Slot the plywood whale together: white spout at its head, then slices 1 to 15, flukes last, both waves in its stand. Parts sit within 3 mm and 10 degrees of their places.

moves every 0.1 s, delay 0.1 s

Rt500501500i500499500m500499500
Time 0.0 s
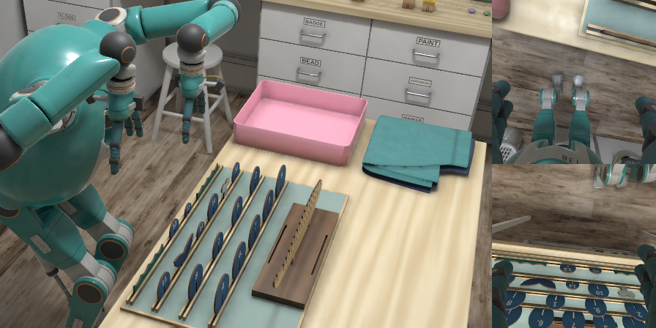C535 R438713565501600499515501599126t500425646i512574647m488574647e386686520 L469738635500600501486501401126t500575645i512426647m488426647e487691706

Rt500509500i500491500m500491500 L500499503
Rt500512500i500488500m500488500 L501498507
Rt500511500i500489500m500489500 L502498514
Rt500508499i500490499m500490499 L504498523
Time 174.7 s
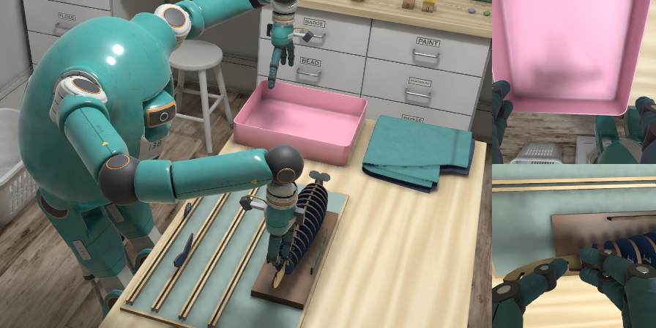C535 R522739512504600507531492595012t500485645i512515646m488513645e446696510 L526723682500600501467501405126t500575645i512426647m488426647e509692749

R486492518499513501500
R478493528499520501500m500499500e480492492
R473497533499524501500m500497498
R472499534500526501500m500497498
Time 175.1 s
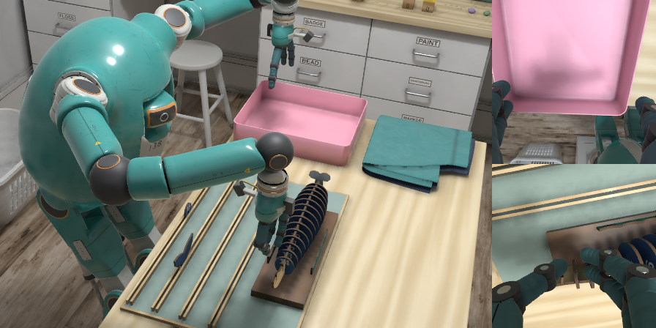C535 R516737520504600505548494587014t500485645i512515646m488518649e441693508 L526723682500600501467501405126t500575645i512426647m488426647e509692749

R472502534500526502500
R473502534500526502500
R473504534500526501500
R473504533500526501500
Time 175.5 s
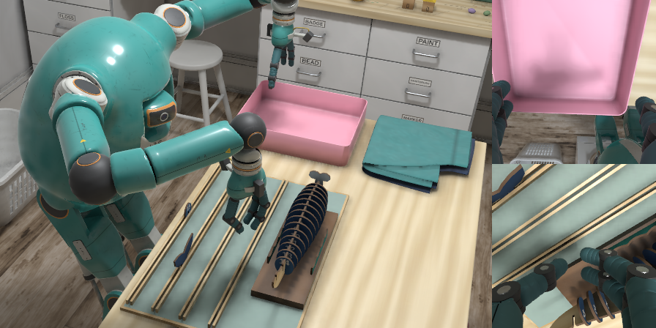C535 R504737535504600503578495562013t500485645i512515646m488515647e434691506 L526723682500600501467501405126t500575645i512426647m488426647e509692749

R473505533500526501500
R473506534501526502500
R473507534501526502500e499496500
R473507533500526501500
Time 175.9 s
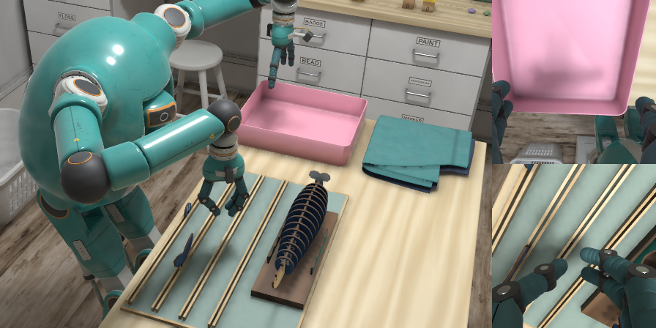C535 R492739550503600502596496528013t500485645i512515646m488515647e431691505 L526723682500600501467501405126t500575645i512426647m488426647e509692749

R473509533500526501500
R474511533501525501500
R476513530501523501500
R479515527500521501500
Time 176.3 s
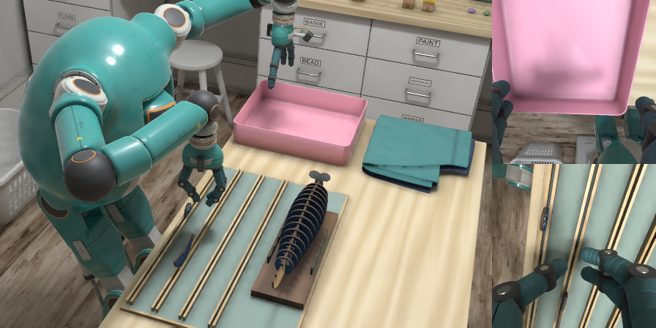C535 R480743565503600501599497490013t500485645i512515646m488515647e433690505 L526723682500600501467501405126t500575645i512426647m488426647e509692749

R485515518500515501500
R492513510501508500500
R497508504
R499502501500501500500
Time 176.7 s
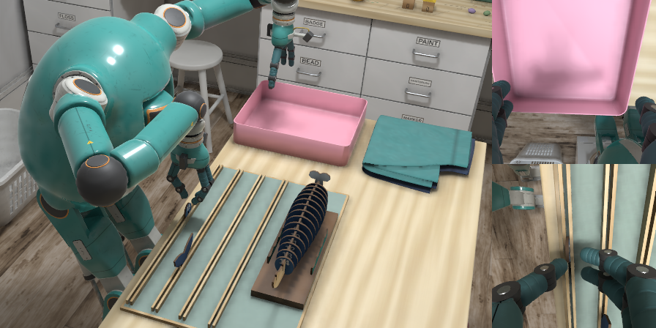C535 R473750574503600501595498468013t500485645i512515646m488515647e437694507 L526723682500600501467501405126t500575645i512426647m488426647e509692749

R500500500
hold
R500501500
R498502502500499501500e504522500
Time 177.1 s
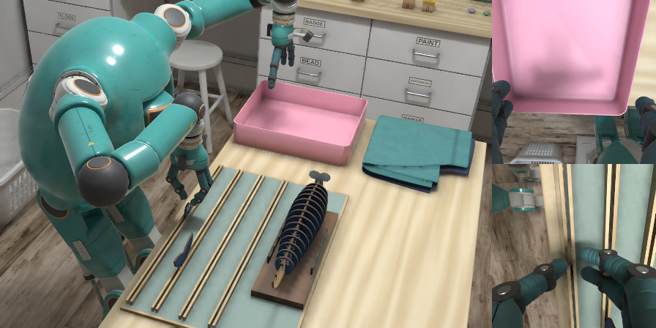C535 R473750574503600501594498467013t500485645i512515646m488515647e438694507 L526723682500600501467501405126t500575645i512426647m488426647e509692749

R496505502501500501500e504544502
R498508501e502544503
R499510500e500533504
R500511500e499523503
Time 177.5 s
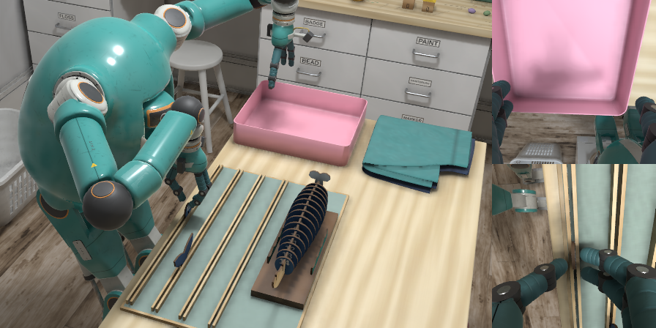C535 R472753574502600502594499467013t500485645i512515646m488515647e439708507 L526723682500600501467501405126t500575645i512426647m488426647e509692749

R500511500t500503500i500497500m500495499e499518503
R500508500t500504500i500496500m500494500e499512502
R500505500t500504500i500496500
R500503500t500504500i500496500m500495500
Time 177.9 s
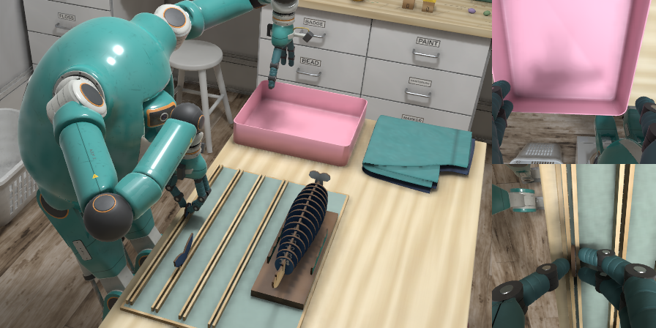C535 R472757574501600502594499467007t500487645i512512646m488511647e438716508 L526723682500600501467501405126t500575645i512426647m488426647e509692749

Rt500504500i500496500m500495500
Rt500504500i500496500m500495500
Rt500499500i500495500m500500499
R500498500t500505498i500497499m500495498
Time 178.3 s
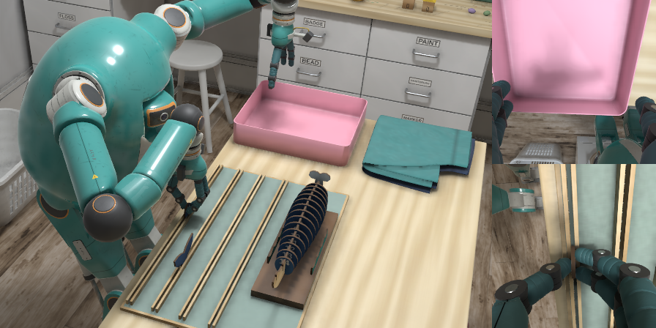C535 R472757574502600502594499467001t500490646i512509647m488508648e438717509 L526723682500600501467501405126t500575645i512426647m488426647e509692749

R500489500t500514493i500491495m500488494e502486498
R502480497500498500500t500522488i500486492m500483492e502474496
R512476486500490500500t500522487i500484492m500482491e495474494
R522477474500481500500t500521488
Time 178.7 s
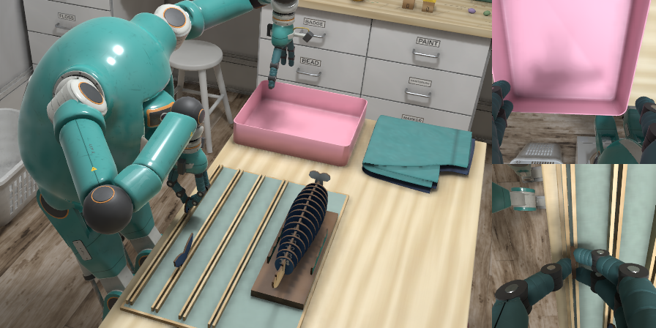C535 R472753574502600502595499468000t500491645i512507646m488507647e438711508 L526723682500600501467501405126t500575645i512426647m488426647e509692749

R527479466500477499500
R529483465500475499500i500484492m500482491e489481495
R529485464500474499500e492481497
R530485464500474499500e497489499
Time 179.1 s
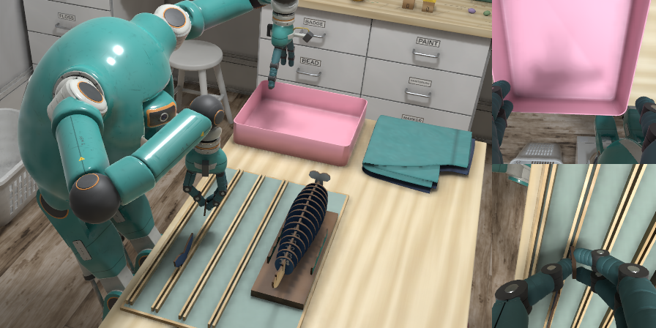C535 R485743558502600502600498505000t500492644i512507646m488507646e434703505 L526723682500600501467501405126t500575645i512426647m488426647e509692749

R530486464500475499500e501495500
R529488465500475499500e504492501
R530488464500474499500e504489501
R530488464500474498500e509492503
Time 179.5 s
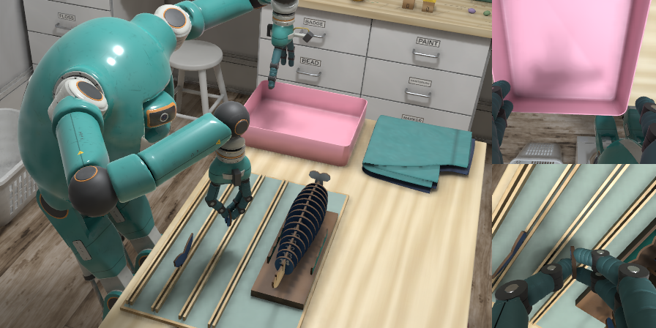C535 R498736542502600503591497542000t500492644i512507646m488507646e433698505 L526723682500600501467501405126t500575645i512426647m488426647e509692749

R529490465500474498500e512496504
R529492465500474499500e513492505
R530492464500474498500e517491507
R531493464501474498500e521496509
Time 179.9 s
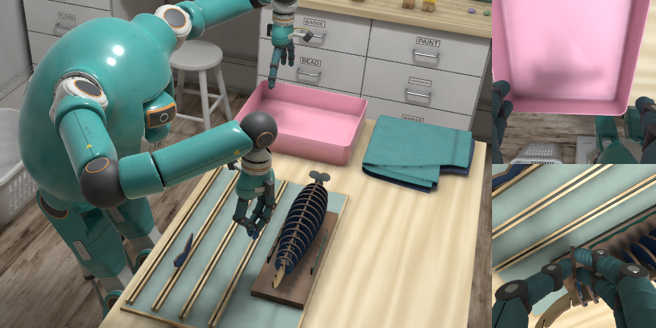C535 R511732526502600504568495573000t500492644i512507646m488507646e439695507 L526723682500600501467501405126t500575645i512426647m488426647e509692749

R529497465501475499500
R526501469500477499500
R518506478500484498500
R511509487500490499500
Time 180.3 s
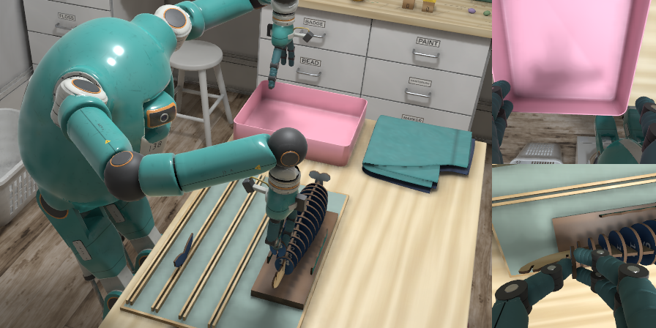C535 R522731512502600507539493592000t500492644i512507646m488507646e449694512 L526723682500600501467501405126t500575645i512426647m488426647e509692749

R505507494
hold
R500500500499500499500
hold
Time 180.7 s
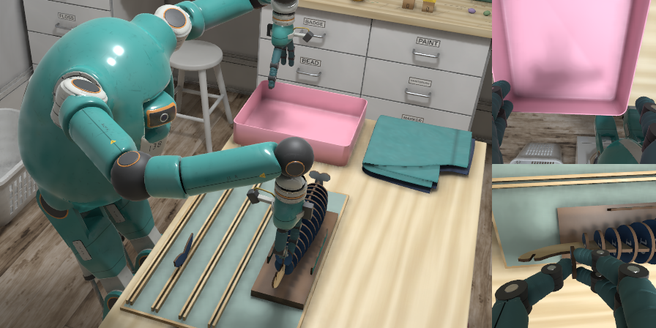C535 R524733510502600506533493594000t500492644i512507646m488507646e452695513 L526723682500600501467501405126t500575645i512426647m488426647e509692749

hold
R499502501501499500500
R498504502501499499500
R499507501
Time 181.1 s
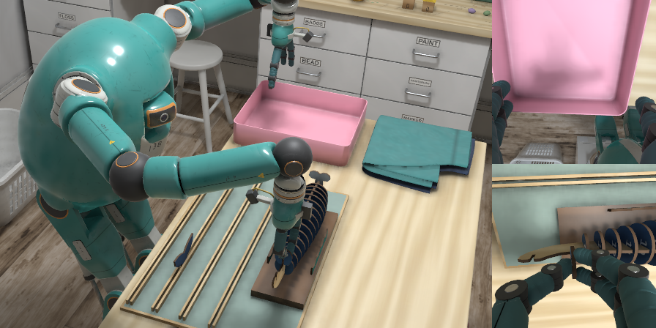C535 R524734510502600507532493594000t500492644i512507646m488507646e451695513 L526723682500600501467501405126t500575645i512426647m488426647e509692749

R499509500
R500509500
R500509500
R500509500
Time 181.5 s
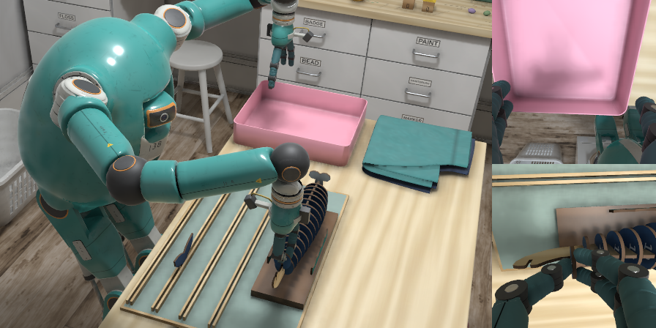C535 R524737510503600507532493594000t500492644i512507646m488507646e450696512 L526723682500600501467501405126t500575645i512426647m488426647e509692749

R500508500
R500505500
hold
hold
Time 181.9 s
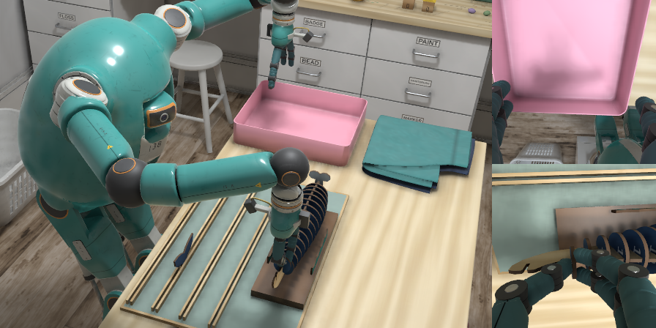C535 R524739510503600507532493594000t500492644i512507646m488507646e449698512 L526723682500600501467501405126t500575645i512426647m488426647e509692749

Rt500510495i500491496m500490496
Rt500501500i500499500m500499500
R500500500t500499500i500501500m500501500
Rt500498500i500503500m500503500
R500499500t500496500i500504500m500504500
R500496500t500496500
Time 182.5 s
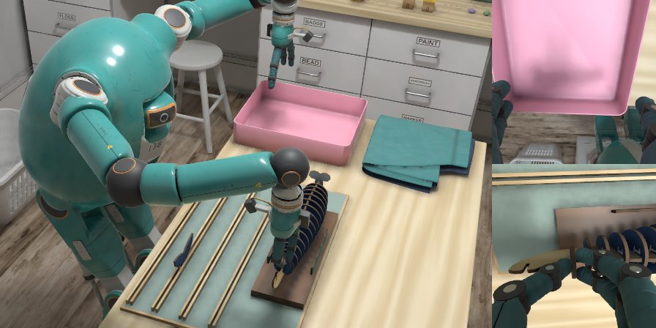C535 R524739510503600507532493594002t500490645i512510646m488509647e449698512 L526723682500600501467501405126t500575645i512426647m488426647e509692749

R500494500t500496500m500503500
R500494500t500498500i500502500m500503500
R500494500i500502500
R500494500t500499501m500502500
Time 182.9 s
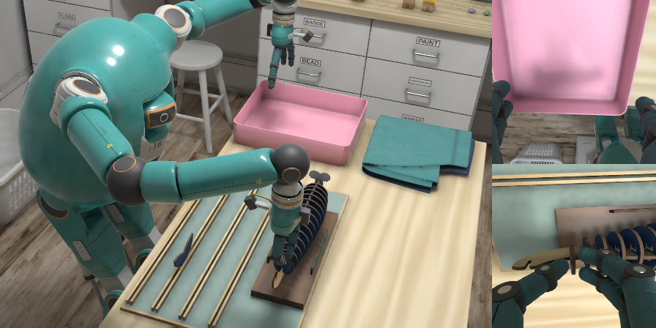C535 R524737510503600507532493594009t500486645i512512646m488512647e450697512 L526723682500600501467501405126t500575645i512426647m488426647e509692749

R499494499
R499495499
R499495499
R499495499
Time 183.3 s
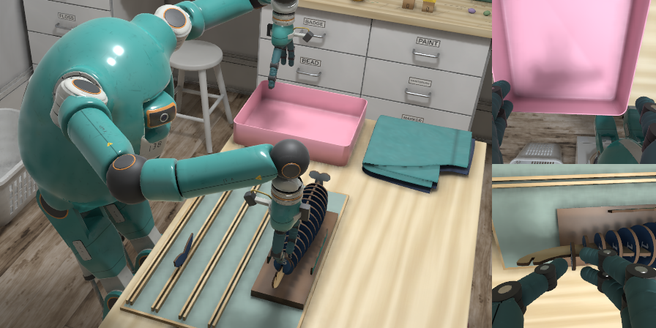C535 R523734510503600507532493594012t500485646i512514647m488514647e450696512 L526723682500600501467501405126t500575645i512426647m488426647e509692749

R498496498
R497499498
R496501497
R495501497
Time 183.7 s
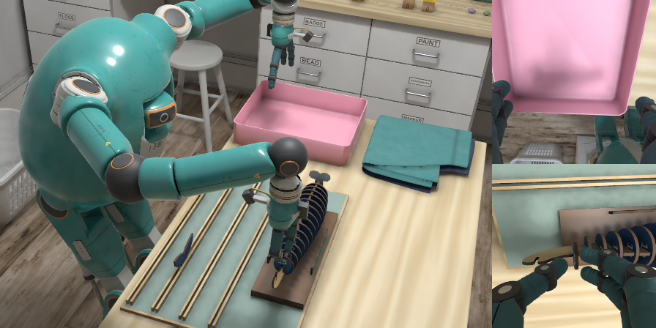C535 R522733509503600507532493594012t500485646i512514647m488514647e449695512 L526723682500600501467501405126t500575645i512426647m488426647e509692749

R495500497
R495500497
R497502498
R499505499
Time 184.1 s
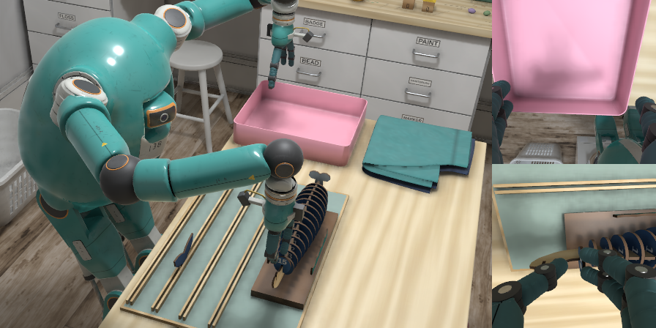C535 R520733508503600507532493594012t500485646i512514647m488514647e447695511 L526723682500600501467501405126t500575645i512426647m488426647e509692749

R500506500
R500506500
R500506500
R500507500m500501500
